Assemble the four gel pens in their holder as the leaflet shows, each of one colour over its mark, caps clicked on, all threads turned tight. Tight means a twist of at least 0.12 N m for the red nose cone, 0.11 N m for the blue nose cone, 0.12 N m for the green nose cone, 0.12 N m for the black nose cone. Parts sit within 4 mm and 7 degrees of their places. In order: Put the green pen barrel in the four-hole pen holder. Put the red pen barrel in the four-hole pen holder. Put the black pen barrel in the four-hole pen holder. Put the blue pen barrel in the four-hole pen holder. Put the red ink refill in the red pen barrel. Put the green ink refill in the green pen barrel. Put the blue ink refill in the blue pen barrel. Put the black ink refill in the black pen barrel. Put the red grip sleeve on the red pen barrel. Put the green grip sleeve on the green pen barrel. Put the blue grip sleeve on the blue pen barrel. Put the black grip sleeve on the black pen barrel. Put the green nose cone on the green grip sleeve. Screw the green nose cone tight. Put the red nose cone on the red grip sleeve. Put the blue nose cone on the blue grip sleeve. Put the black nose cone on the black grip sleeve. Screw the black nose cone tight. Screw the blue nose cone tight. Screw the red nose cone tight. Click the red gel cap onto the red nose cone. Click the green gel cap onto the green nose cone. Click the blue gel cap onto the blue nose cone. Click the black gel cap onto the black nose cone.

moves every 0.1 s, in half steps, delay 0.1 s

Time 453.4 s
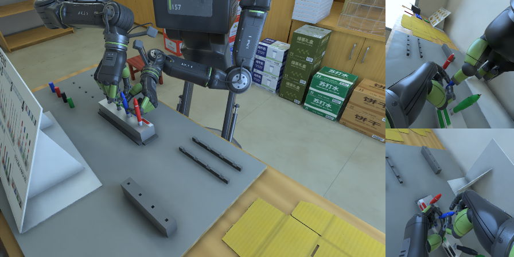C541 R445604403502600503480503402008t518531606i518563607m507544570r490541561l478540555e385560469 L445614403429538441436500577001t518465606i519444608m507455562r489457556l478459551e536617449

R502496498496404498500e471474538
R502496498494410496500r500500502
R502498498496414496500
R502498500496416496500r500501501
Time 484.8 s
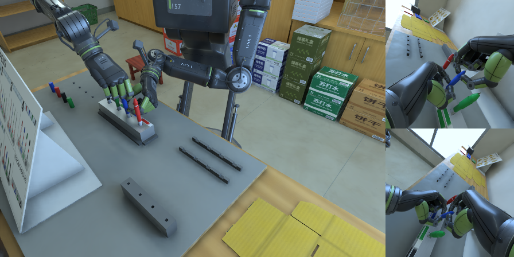C541 R445604403505600500575496434000t518536606i519557608m507545563r490543556l478541551e379546477 L445614403429538441437501577000t518465607i519444608m507455563r489457556l478459551e536617450

R502500502500518502500 Lt504473480i506526478
R500500502502534500500
R500500502502544500500
R500500502502546500500
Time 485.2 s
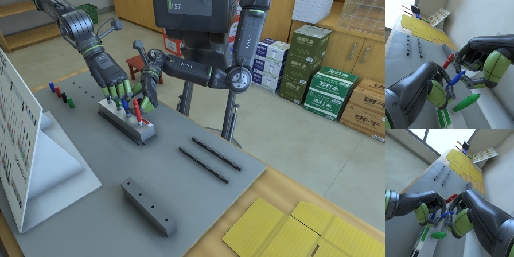C541 R445604403505600500566497425000t517536606i519557608m507545563r490543556l478541551e379545477 L445614403429538441437501577000t518464607i519443608m507455563r489457556l478459551e536617450

R500500500502546500500
R498500500502544502500e502492496
R498500500502528502500 Le498504496
hold
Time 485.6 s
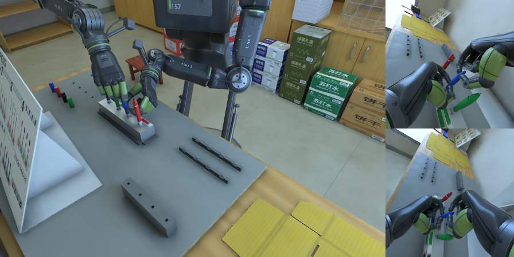C541 R445604403505600500539498408000t516536606i519557608m507545563r490543556l478541551e379543477 L445614403429538441437500577000t518464607i519443609m507455563r489457556l478459551e536618450

R500500500500504500500
hold
hold
R500500500
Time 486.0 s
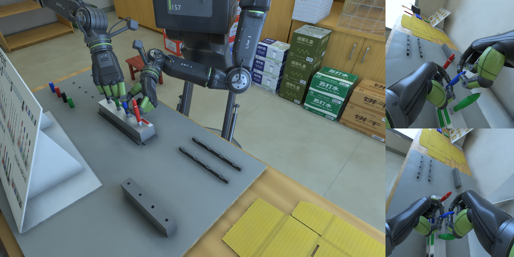C541 R445604403505600500534498406000t515536606i519557608m507545563r490543556l478541551e379542477 L445614403429538441437500577000t518464607i519443609m507455563r489457556l478459551e536618449

hold
R500500500502512502500
R500500502502526502500
R500500502502534500500
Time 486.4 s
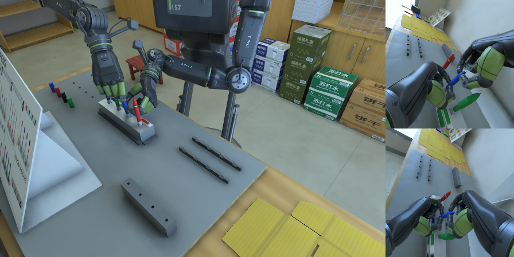C541 R445604403505600500531499405000t515536606i519557608m507545563r490543556l478541551e379542476 L445614403429538441437500577000t518464607i519443609m507455563r489457556l478459551e536618449

R500500502500534500500
R500500500500522500500
hold
hold
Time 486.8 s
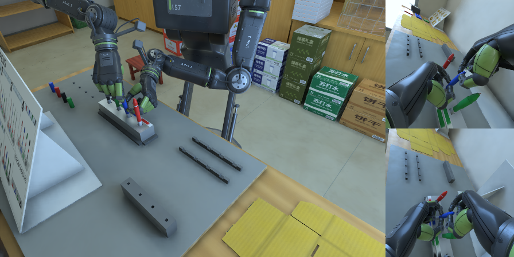C541 R445604404505600499511499401000t514536606i519557608m507545563r490543556l478541551e380543475 L445614403429538441437500577000t518464607i519443609m507455563r489457556l478459551e536618449

R498500502502516502500
R498500502502530502500
R500500502502534500500
R498500504502532500500
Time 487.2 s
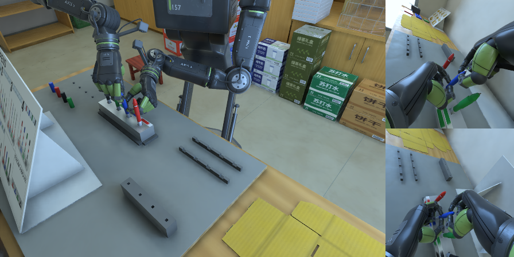C541 R445604403505600500500500400000t514536606i519557608m507545563r490543556l478541551e381543473 L445613403429538441437500577000t518464607i519443609m507455563r489457556l478459551e536618449

R498500504502522500500
Rt509525481i506475478
hold
hold
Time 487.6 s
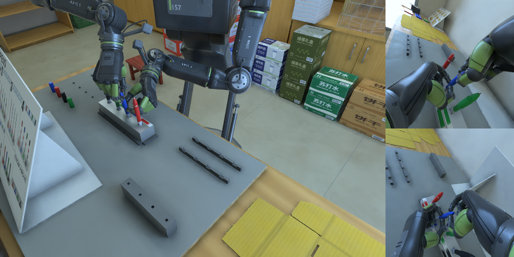C541 R445604404505600500485500401000t514536606i519557608m507545563r490543556l478541551e383544470 L445613403429538441437500577000t518464607i519443609m507455563r489457556l478459551e536618449

R498500504502520502500
R498500504504536502500e520496473
R498500504502528500500
hold
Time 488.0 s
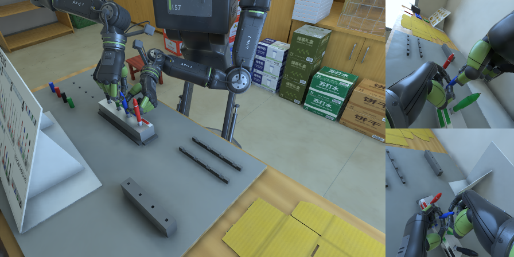C541 R445604404505600500473501404000t514536606i519557608m507545563r490543556l478541551e385544468 L445614403429538441437500577000t518464607i519443609m507455563r489457556l478459551e536618449

hold
R498500504502520502500
R498500506504536502500
R498500506502528500500t510525482
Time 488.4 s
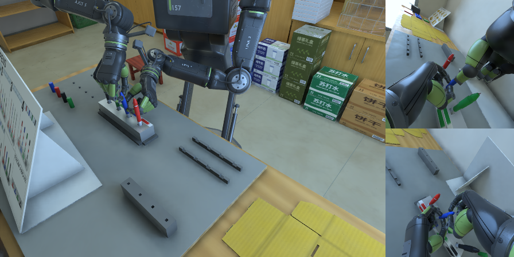C541 R445604404505600500465501406000t514536606i519557608m507545563r490543556l478541551e386544466 L445613403429538441437500577000t518464606i519443609m507455563r489457556l478459551e536618449

R498500504502512500500
hold
Lt506474481i507527476
R498500504500506500500
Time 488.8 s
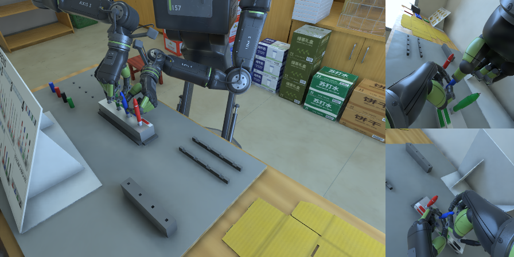C541 R445604404505600500454503411000t514536606i519557608m507545563r490543556l478541551e388544463 L445613403429538441437500577000t517464606i519443609m507455563r489457556l478459551e536618449

R498500506502520500500
R498500506502534500500
R500500506502528500500
hold
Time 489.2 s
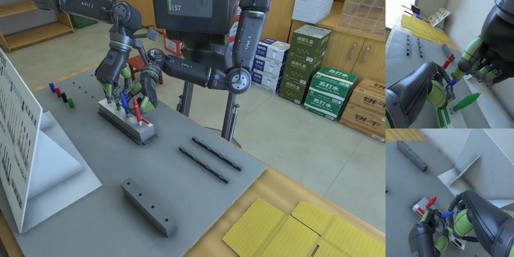C541 R445604404505600500443503418000t515536606i519557608m507545563r490543556l478541551e390544461 L445613403429538441437500577000t517464606i518443609m507455563r489457556l478459551e536618449

hold
Rt510525481i506475479 L500498502500500500500
hold
hold
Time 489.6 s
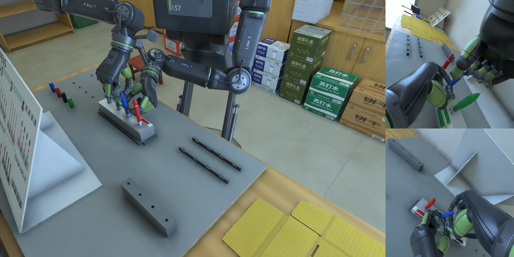C541 R445604404505600500439503421000t515536606i519557608m507545563r490543556l478541551e391545460 L445613403429538442437500578000t517464606i518443609m507455563r489457556l478459551e536618449

R500500504
L502498500t507475484i508528474
hold
hold
hold
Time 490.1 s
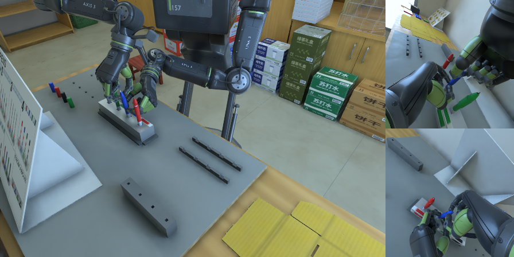C541 R444604404505600500439504421000t519536606i519557608m507545563r490543556l478541551e391545460 L445613403428538442437501578000t516463605i518442610m507455563r489457556l478459551e536618449

hold
Rt506524483i506477481m500501499r500501499l500501499 Lt505481489i505523481
Rt505520487i505480485m500501497r500501498l500501498 Lt502493497i502509495
Rt505516491i504484489 Lt500501500i500499500
Rt505511494i503487492m500501497r499501498l500501498 Lt500503500i499496500
Rt503507496i502491494m500501499 Lt500505501i499494500
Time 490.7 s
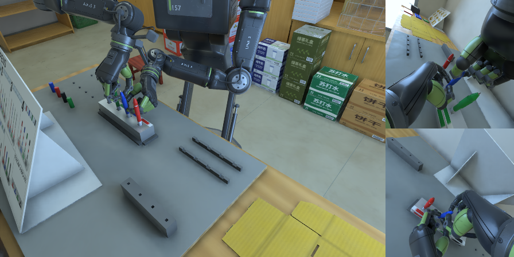C541 R444604404505600501439504421001t520535606i518557608m507546560r490544554l478542549e391545460 L445613403429538442437501578000t516464605i519442610m507455563r489457556l478459551e536618449

Rt501507497m500500501r499500500l500500501 L500498502t500507502i499492499m500501505r500501502l500500503
Lt501503501i500496498m500502507r500502506l500501503
Rt498508497m500499502r500500501 Lt501501500i500499498m500502507r500501504l501502506
Rm500499502l501499501 Li500501499m500500506
